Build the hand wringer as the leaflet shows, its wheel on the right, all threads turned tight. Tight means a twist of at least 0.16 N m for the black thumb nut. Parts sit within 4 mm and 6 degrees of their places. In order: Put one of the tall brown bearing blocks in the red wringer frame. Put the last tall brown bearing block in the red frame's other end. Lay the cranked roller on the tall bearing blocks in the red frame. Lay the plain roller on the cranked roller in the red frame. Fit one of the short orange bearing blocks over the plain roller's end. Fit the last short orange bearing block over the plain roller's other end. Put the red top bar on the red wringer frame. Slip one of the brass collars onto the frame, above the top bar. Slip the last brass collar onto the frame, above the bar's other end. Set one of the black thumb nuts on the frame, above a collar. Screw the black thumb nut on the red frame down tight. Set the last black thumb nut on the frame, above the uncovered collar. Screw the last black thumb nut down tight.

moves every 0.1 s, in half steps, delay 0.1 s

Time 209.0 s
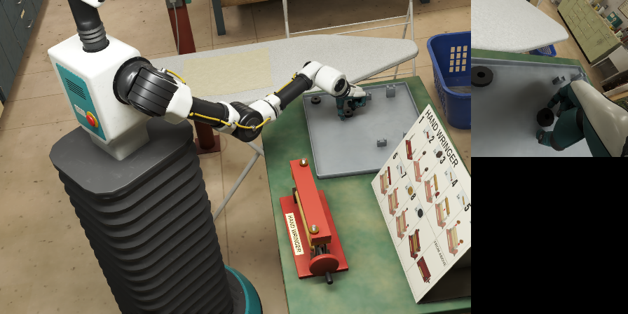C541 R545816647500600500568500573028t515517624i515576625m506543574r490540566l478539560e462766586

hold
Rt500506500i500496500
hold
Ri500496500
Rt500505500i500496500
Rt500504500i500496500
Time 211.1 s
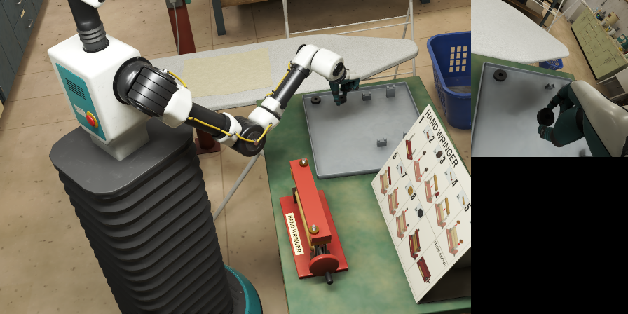C541 R538791634502600500550499586016t515526625i515570625m506544564r490541558l479541552e463771576

R475472467500480500500
R488486485
Rm500501500r499501499
hold
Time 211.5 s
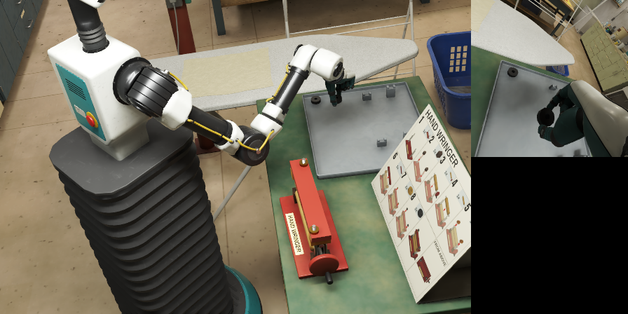C541 R534787629502600500540499592017t515526625i515570625m506545563r490541557l478542551e465772567

hold
B500500499
B498501491
R496496500 B495503475
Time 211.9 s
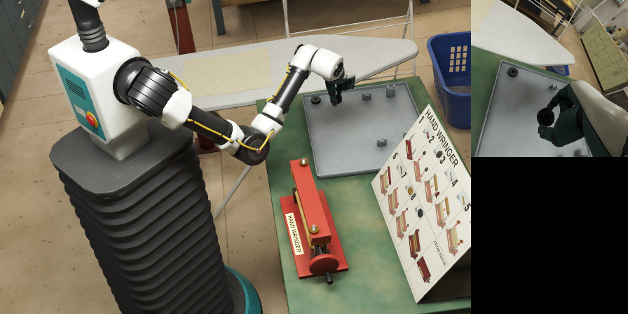C541 R534787628502600500540499591017t515526625i515570625m506545563r490542556l478542551e465772567

B491505458
B489507444
B487508436
B486508432
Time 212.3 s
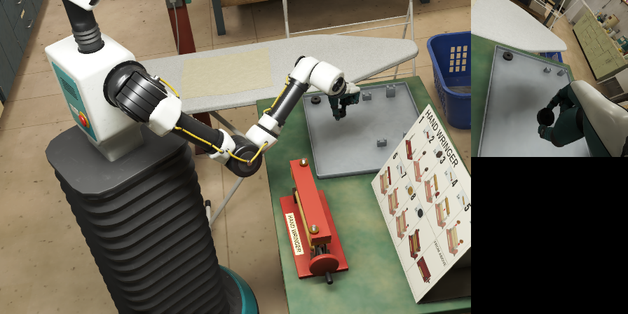C541 R534786603502600500554499584017t515526625i515570625m506545563r490542556l478542551e456772553

B487508433
B489507441
B491505454
B494503470
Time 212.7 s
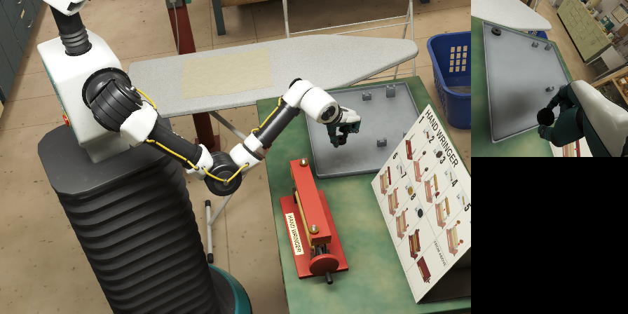C541 R530786576502600500568499574017t515526625i515570625m506545563r490542556l478542551e445772540

hold
hold
hold
hold
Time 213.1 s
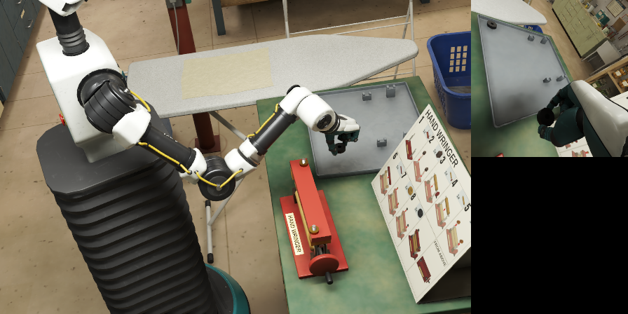C541 R530787572502600500569499572017t515526625i515570625m506545563r490542556l478542551e443772538

hold
hold
R481480490500504502500
R468464477499506504500
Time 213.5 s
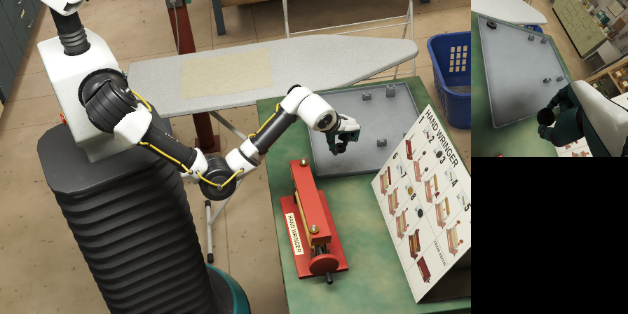C541 R529786572501600500570499572017t515526625i515570625m506545563r490542556l478542551e443772537

R451444461499510504500
R437428452501512504500
R421416447500514502500
R413412449500514500500
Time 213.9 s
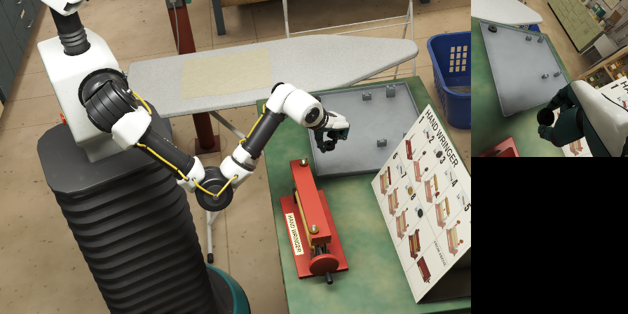C541 R519775564499600500574501567017t515526625i515570625m506545563r490542556l478542551e442773529

R417426455500512500500
R427448462500510500500
R449484476500506500500
R470510489
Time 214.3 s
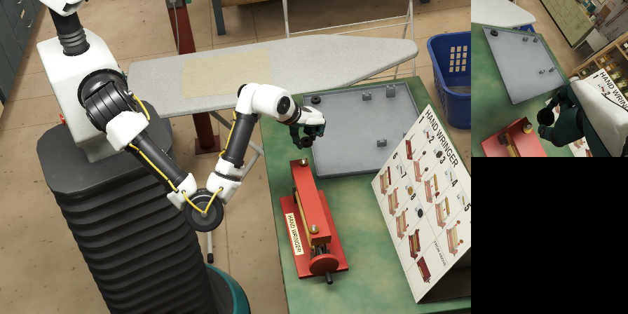C541 R503763555501600499580500560017t515526625i515570625m506545563r490542556l478542551e436766502

R487516499
hold
hold
hold
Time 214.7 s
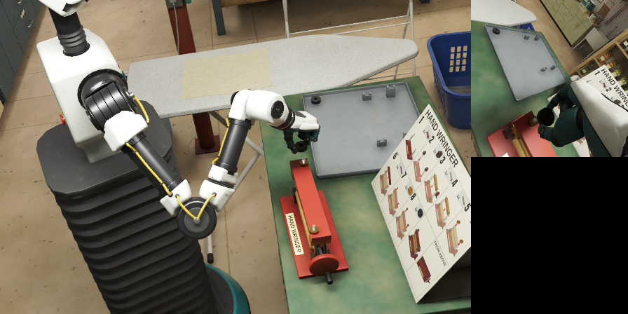C541 R502766554500600500580500560017t515526625i515570625m506545563r490542556l478542551e434766499

hold
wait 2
R501498504
hold
hold
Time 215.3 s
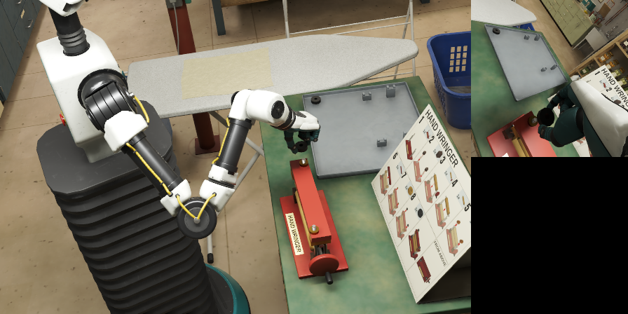C541 R502766554500600500580500560017t515526625i515570625m506545563r490542556l478542551e434766500

hold
hold
R499502504
R499506504
R499510504
